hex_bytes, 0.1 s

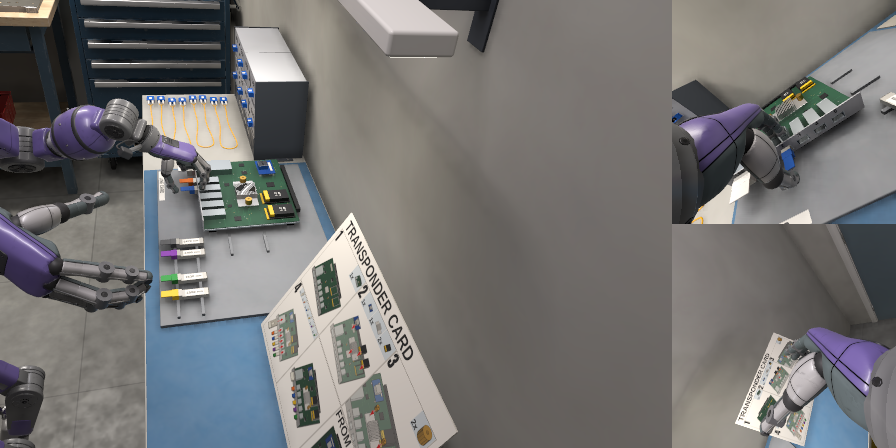R -195 401 453, 72 27 65, 57 30 -76, 96, tips 15 -12 123, 21 106 124, 4 106 125, -13 107 122. L -273 765 1080, 16 99 5, -95 17 -28, 48, tips 15 -15 124, 24 -77 125, 6 -79 125, -10 -40 66. Base. Camera 815, 7 61 79, 99 -11 0

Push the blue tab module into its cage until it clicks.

8008008008008008000008008008008008008008008008008008008008027F87E480080080084D80080080080080080080080C800800800800800800800
